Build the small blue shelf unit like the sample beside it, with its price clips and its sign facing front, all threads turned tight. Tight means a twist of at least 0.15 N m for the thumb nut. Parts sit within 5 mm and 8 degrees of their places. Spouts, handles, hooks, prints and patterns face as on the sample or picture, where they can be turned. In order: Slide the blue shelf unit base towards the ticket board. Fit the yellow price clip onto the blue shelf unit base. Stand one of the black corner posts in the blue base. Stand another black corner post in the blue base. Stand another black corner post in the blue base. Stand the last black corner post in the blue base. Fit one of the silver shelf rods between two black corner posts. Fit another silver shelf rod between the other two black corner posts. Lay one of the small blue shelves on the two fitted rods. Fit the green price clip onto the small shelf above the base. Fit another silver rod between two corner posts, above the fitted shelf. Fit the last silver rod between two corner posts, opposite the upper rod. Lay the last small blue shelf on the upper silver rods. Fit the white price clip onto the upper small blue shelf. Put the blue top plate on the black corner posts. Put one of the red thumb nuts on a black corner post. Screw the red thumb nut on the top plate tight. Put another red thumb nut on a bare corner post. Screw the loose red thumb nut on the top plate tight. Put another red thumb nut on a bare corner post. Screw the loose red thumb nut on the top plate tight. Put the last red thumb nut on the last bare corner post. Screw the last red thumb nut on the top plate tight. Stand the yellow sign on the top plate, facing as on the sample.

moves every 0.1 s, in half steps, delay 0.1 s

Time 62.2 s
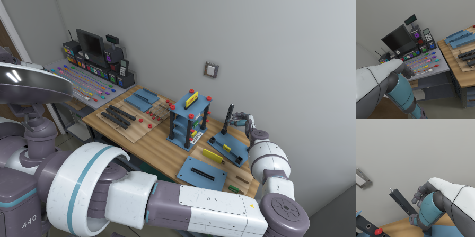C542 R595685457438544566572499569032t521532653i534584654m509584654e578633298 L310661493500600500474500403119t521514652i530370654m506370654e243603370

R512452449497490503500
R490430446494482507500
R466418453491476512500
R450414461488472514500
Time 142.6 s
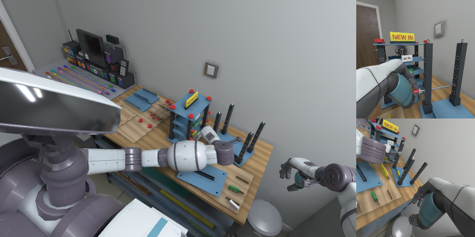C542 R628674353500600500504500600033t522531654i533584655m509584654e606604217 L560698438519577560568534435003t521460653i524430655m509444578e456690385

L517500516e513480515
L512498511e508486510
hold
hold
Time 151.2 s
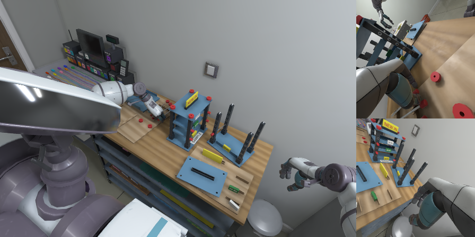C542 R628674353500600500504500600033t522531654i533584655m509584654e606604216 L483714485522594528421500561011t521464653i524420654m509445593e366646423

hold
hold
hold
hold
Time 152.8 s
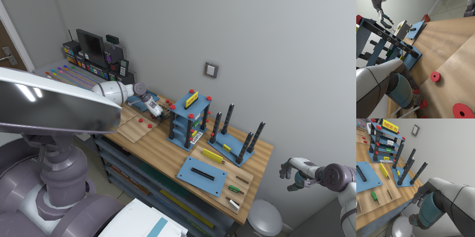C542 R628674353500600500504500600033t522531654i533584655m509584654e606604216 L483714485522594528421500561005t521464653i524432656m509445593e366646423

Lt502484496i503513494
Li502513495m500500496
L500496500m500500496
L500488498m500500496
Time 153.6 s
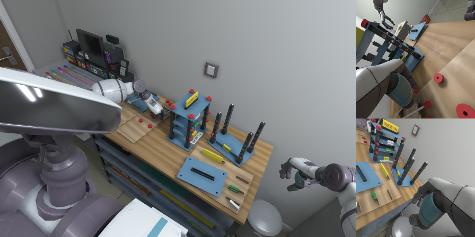C542 R628674353500600500504500600033t522531654i533584655m509584654e606604216 L483710485522594528421500561000t522457652i525437653m509446584e365645424

L500468502t500492498i501507497m500500496
L498488500m500499497
Lt499503502i499495503m500500512
Lt500500502i499497503
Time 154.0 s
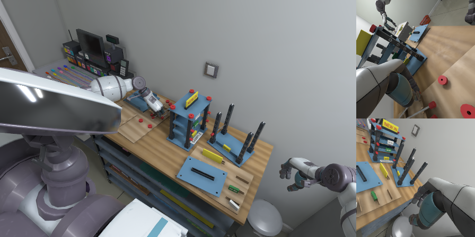C542 R628674353500600500504500600033t522531654i533584655m509584654e606604216 L483704485522594528421500561000t521454651i526439653m509445580e364641425

Lt500499502
Lt500496500
Lt500494500
Lt500497499i500502500
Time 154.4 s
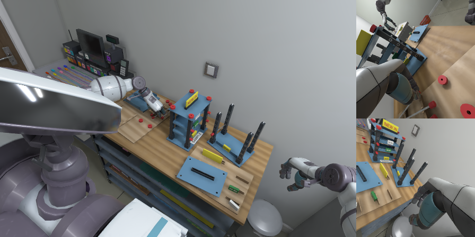C542 R628674353500600500504500600033t522531654i533584655m509584654e606604216 L483704485522594528421500561000t521453653i525435655m509446593e364641425

Lt501492498i501507498m500500497
L500498500t501495498i501507498m500501496
L500486500t501498499i501502499m500501497
L500472500t500506500i499492501m500500501
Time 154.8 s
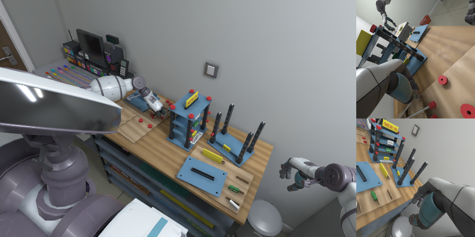C542 R628674353500600500504500600033t522531654i533584655m509584654e606604216 L483704485522594528421500561000t521452653i525436655m509446590e364641425

L500466500t500511500i497482501m500499503
L500468500t500511500i498486500
L500480500
L500492500
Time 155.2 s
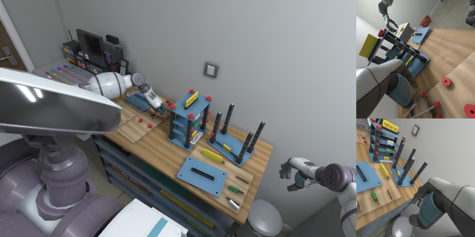C542 R628674353500600500504500600033t522531654i533584655m509584654e606604216 L483697485522594528421500561008t521462653i523421655m509446593e363639425

hold
hold
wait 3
L475510508500508500500
L451520517498518500500
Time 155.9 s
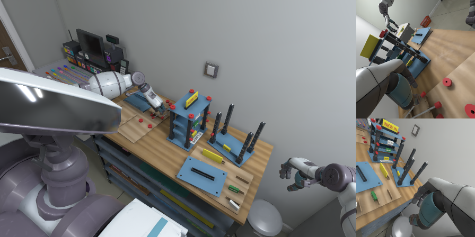C542 R628674353500600500504500600033t522531654i533584655m509584654e606604216 L483697485522594528421500561010t521463653i523421655m509445593e363639425

L448534518498518500500
L464540514500512502500e499506498
L482528506500506502500
L495508503
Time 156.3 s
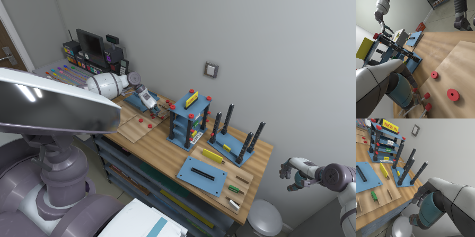C542 R627674353500600500504500600033t522531654i533584655m509584654e606604216 L474703488525594525428500570010t521463653i523421655m509445593e362641424

L500498500
hold
hold
hold
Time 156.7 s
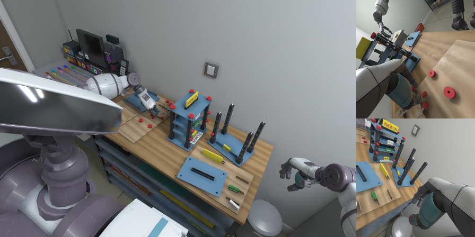C542 R628674353500600500504500600033t522531654i533584655m509584654e606604216 L473704489525594524429500570010t521463653i523421655m509445593e362641424

hold
hold
L500518500
L502534500
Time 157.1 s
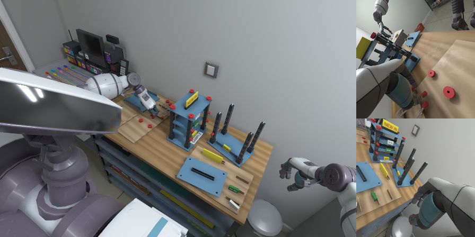C542 R628674353500600500504500600033t522531654i533584655m509584654e606604216 L473704489525594525429500570010t521463653i523421655m509445593e362641424

L502538500
L500530500
L500526500
L498524500
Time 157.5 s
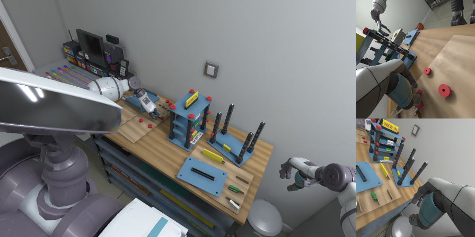C542 R628674353500600500504500600033t522531654i533584655m509584654e606604216 L473712489524594524429500570010t521463653i523421655m509445593e363644424

L500514500
L500506500
hold
hold
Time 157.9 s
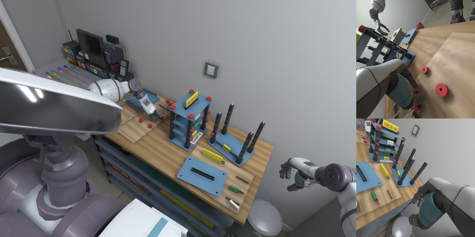C542 R628674353500600500504500600033t522531654i533584655m509584654e606604216 L473714489524594524429500570010t521463653i523421655m509445593e364645423

hold
Lt500497500i500504500
Lt500496500i500505500
Lt500496500i501505500
Lt500496500i501506500
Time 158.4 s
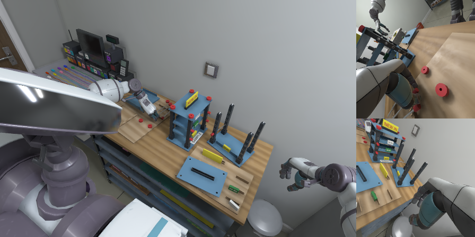C542 R628674353500600500504500600033t522531654i533584655m509584654e606604216 L473714489524594524429500570007t521461653i523423655m509445593e364645423

Lt500497500i501506500
Lt500501500i501504500
Lt500496499i501506498m500500499
Lt501490497i502510496m500501496
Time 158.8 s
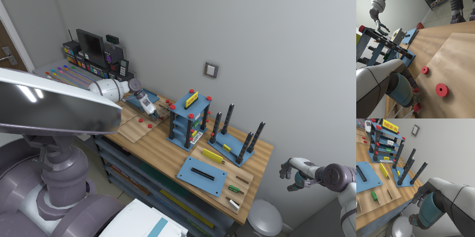C542 R628674353500600500504500600033t522531654i533584655m509584654e606604216 L473714489525594524429500570003t521460653i524427656m509445593e364645423

Lt501485496i502513495
Lt501488496i501510496m500500496
L500496500t501488496i502511496m500500496
L500488500t501487496i502512496m500500496
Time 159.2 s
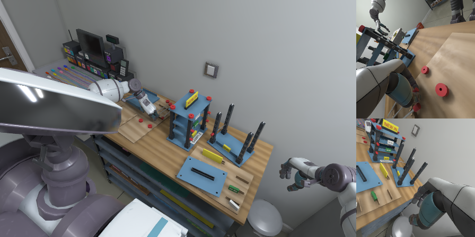C542 R628674353500600500504500600033t522531654i533584655m509584654e606604216 L473714489524594524429500570001t522458653i524428655m509446589e364645423

L500478500t500492498i501508498m500500496
L500472500t501494498i501507498m500500496e495482503
L500466498t500496499i500505499m500500496
L500460500m500500496
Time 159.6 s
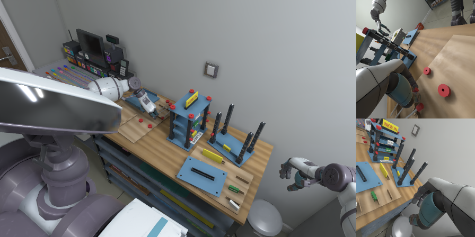C542 R628674353500600500504500600033t522531654i533584655m509584654e606604216 L473711489524594525429500570001t522458653i524428655m509446584e363644424

L500470500m500499497
L502484500i501505498
hold
hold
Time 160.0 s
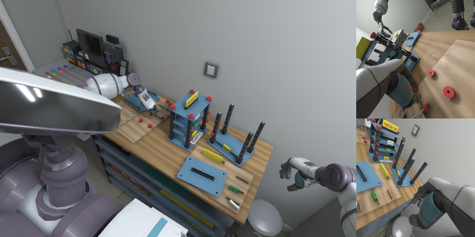C542 R628674353500600500504500600033t522531654i533584655m509584654e606604217 L473704489524594525429500570002t522459653i524428655m509445580e362641424

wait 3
L500500500
hold
hold
Lt501493498i501506498
Lt501492498
L499498498507500496500m500499499
L499496498513500489500i501507498
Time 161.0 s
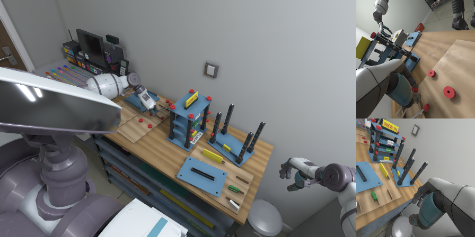C542 R628674353500600500504500600033t522531654i533584655m509584654e606604216 L473704489524594524429500570002t522458653i524428654m509445580e362641424

L495494497518500486500
L495494497521500482500
L497496495518500484500
L499498496515502487500
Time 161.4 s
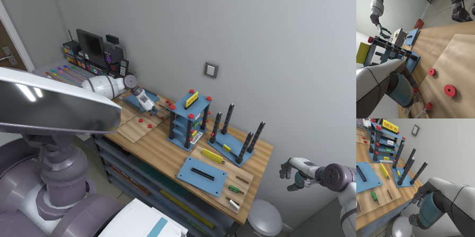C542 R628674353500600500504500600033t522531654i533584655m509584654e606604216 L473703489533587536429498570001t522458652i524428654m509444579e355642420

hold
L500500500503500497500
hold
hold
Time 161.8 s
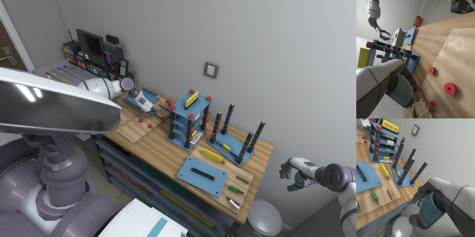C542 R628674353500600500504500600033t522531654i533584655m509584654e606604216 L473702489538583542429497570001t522457652i524428654m509444579e351643418

hold
hold
L500500500t500497499i501504499
hold
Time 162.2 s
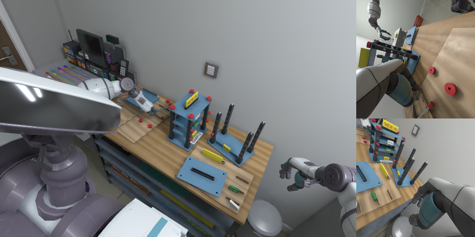C542 R628674353500600500504500600033t522531654i533584655m509584654e606604216 L473702489538582542429497570000t523453651i525434653m509444579e350643418

hold
L500516500t499503502i499496502m500502514e501498502
L500530500t499501502i499498502
L498538500i499499502
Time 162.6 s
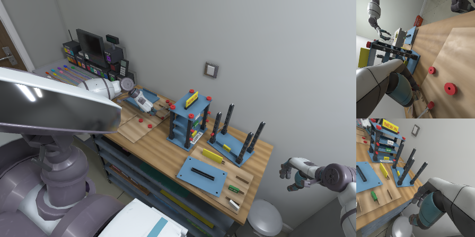C542 R628674353500600500504500600033t522531654i533584655m509584654e606604217 L473704489538582542429497570000t522453651i525434653m509445581e351643418

L498536500t499497501i500504501
L500532500t499495500
L500530500t500495500
L500524502t501496499i501505499
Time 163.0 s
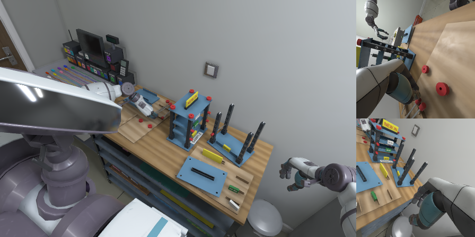C542 R628674353500600500504500600033t522531654i533584655m509584654e606604216 L473711489538583542429498570000t521452654i525434655m509446593e352646417

Lt501489496i502513496m500500497
Lt502482494i503520493m500501496
L500500500t502484494i503517493
Lt501490497i501508497m500500496
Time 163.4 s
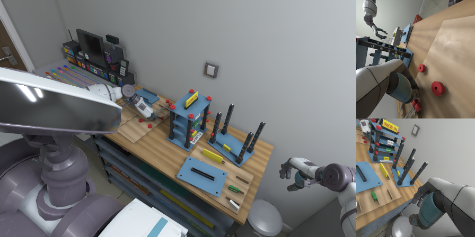C542 R628674353500600500504500600033t522531654i533584655m509584654e606604216 L473714489538582542429498570000t521451653i525436655m509446590e352647417

Lt501494498i501503499m500500496
Lt500496498i501503499
Lt501499499i501501500m500501499
Lt500507500i499493501m500500503
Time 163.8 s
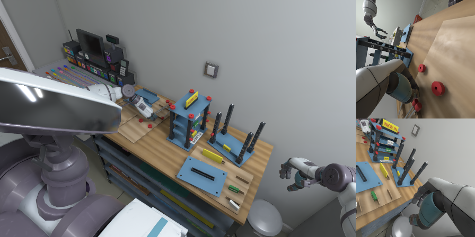C542 R628674353500600500504500600033t522531654i533584655m509584654e606604216 L473714489538582542429497570000t521450653i525435655m509446586e352647417

Lt500513500i498485500m500499507
Lt500514500i498484501
Li498483500
Lt500504500i499491498
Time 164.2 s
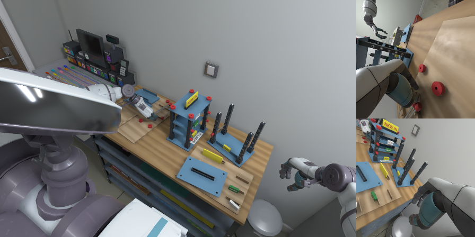C542 R628674353500600500504500600033t522531654i533584655m509584654e606604216 L473714489538582542429497570005t521461653i524425656m509446591e352647417

hold
Lt500501501i500500499
Li500502500
Li500503501
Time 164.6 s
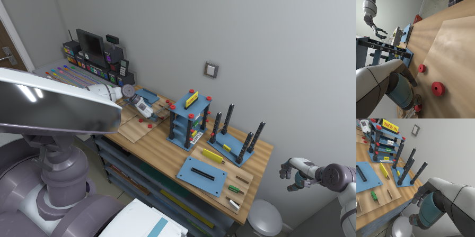C542 R628674353500600500504500600033t522531654i533584655m509584654e606604216 L473714489538582542429497570012t521464653i523416654m509446592e352647417

hold
hold
hold
hold
hold
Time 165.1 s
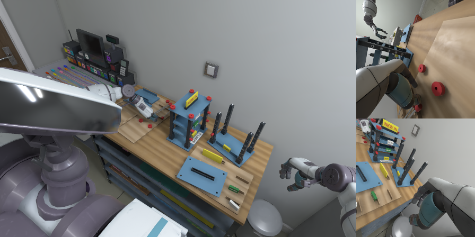C542 R628674353500600500504500600033t522531654i533584655m509584654e606604216 L473714489538582542429497570011t521463653i523419655m509446592e352647417

L500480500
L499460504
L490452516498502500500
L480462530496502501500t500499500
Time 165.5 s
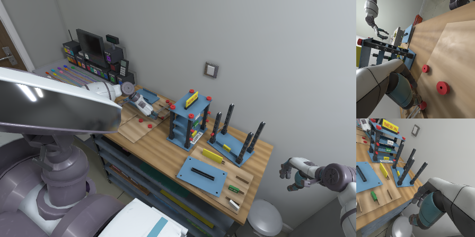C542 R628674353500600500504500600033t522531654i533584655m509584654e606604216 L473709489538582542429497570012t521464653i523419655m509446592e352646417

L474474541494502501500
L475486543494504501500
L483494529
hold
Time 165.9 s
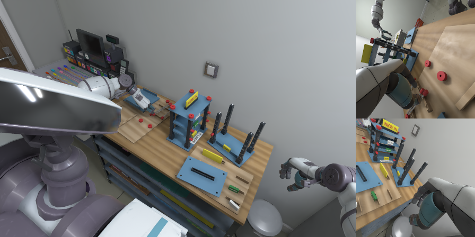C542 R628674353500600500504500600033t522531654i533584655m509584654e606604216 L467704497539584537431500572011t521463653i523419655m509446592e354644419

L500500500
hold
hold
hold
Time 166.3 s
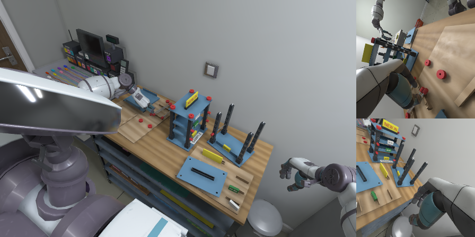C542 R628674353500600500504500600033t522531654i533584655m509584654e606604216 L467704498539584538431500572011t521463653i523419655m509446592e355644420

hold
hold
L497520495498498500500e496500499
L496538491
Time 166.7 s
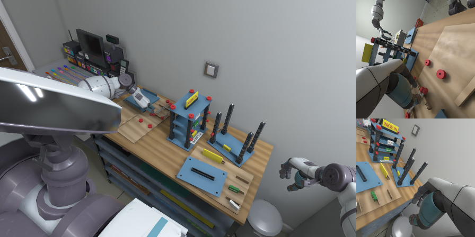C542 R628674353500600500504500600033t522531654i533584655m509584654e606604216 L467704498539584538430500572011t521463653i523419655m509446592e355644420

L496542491500498502500
L499530498
L501524502
L505520503
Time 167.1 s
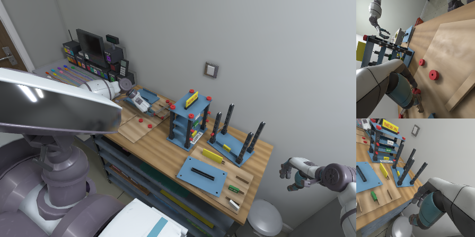C542 R628674353500600500504500600033t522531654i533584655m509584654e606605216 L466712496538585537429500571011t521463653i523419655m509446592e354646419

L505510503
L501504502
hold
hold
hold
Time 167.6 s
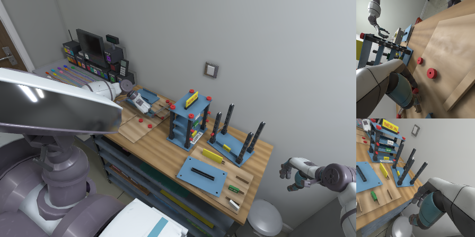C542 R628674353500600500504500600033t522531654i533584655m509584654e606605216 L467714497538585537430500571011t521463653i523419655m509446592e356648419

hold
hold
L500498500t500496500i500504500
Lt500495500i500505500
Lt500495500i501506500
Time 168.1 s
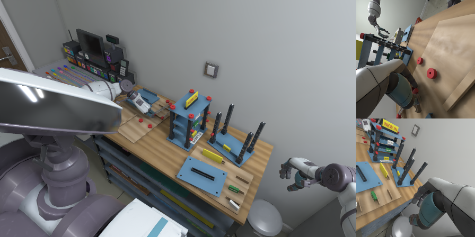C542 R628674353500600500504500600033t522531654i533584655m509584654e606605216 L467714497538585537429500571010t521463653i523420655m509446592e356648419

Lt500495500i501506500
Lt500498500i501506500
Lt500501500i501506500
Lt501495498i501506498
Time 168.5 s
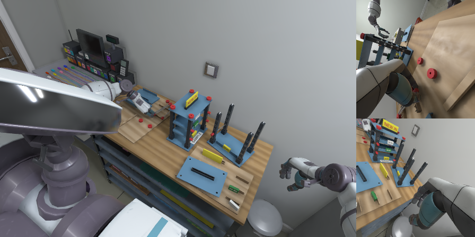C542 R628674353500600500504500600033t522531654i533584655m509584654e606605216 L467714497538585538429500571002t521458654i524426656m509446592e356647419

L500498500t501488496i501510496m500500496
L500492500t502483495i502513495
L500482500
L500474500i502514495m500500496
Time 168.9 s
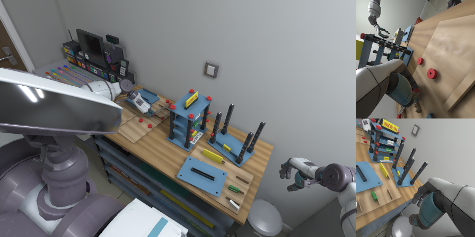C542 R628674353500600500504500600033t522531654i533584655m509584654e606605216 L467713497538585537429500571001t521458653i524428655m509445589e356647419

L500472500t501486496m500500496
L500482500m500500496
L500492500m500500496
hold
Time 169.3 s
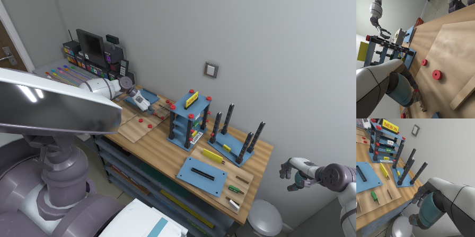C542 R628674353500600500504500600033t522531654i533584655m509584654e606605216 L467708497538585538429500571000t521457653i524428655m509445585e355645419

Lm500500496
hold
L500500500m500499497
hold
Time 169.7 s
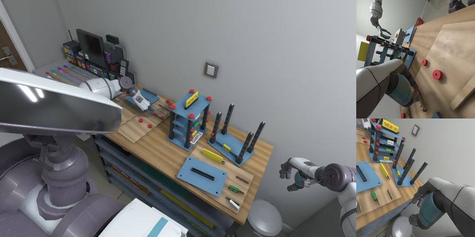C542 R628674353500600500504500600033t522531654i533584655m509584654e606605216 L467708497538585537429500571001t521457653i524428655m509445581e355645419

hold
Lt503479493i503519493
L500498500t503477492i504522492
L500492500t503476491i504522491
L500484500
L500482500
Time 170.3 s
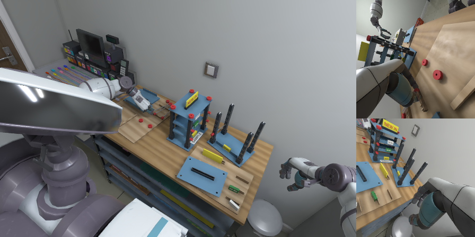C542 R628674353500600500504500600033t522531654i533584655m509584654e606605216 L467708497538585537429500571000t521457653i525428655m509444579e355645419

L500482500t504477492
hold
L500496500
hold
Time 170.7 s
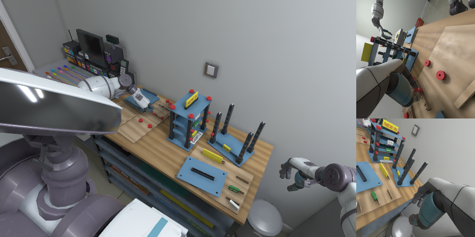C542 R628674353500600500504500600033t522531654i533584655m509584654e606605216 L467704497538585538429500571000t521457653i524428655m509444579e354644419

hold
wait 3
L507472481e486480499
L515442462502500500500
L520416449
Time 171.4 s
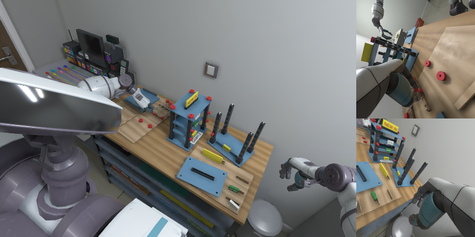C542 R628674353500600500504500600033t522531654i533584655m509584654e606605216 L468703496538585537430500571000t521457653i524428655m509444579e353643419

L522412442502500500500
L525408440504500501500e475462500
L527408441503500503500e481460502
L527412439e489464504
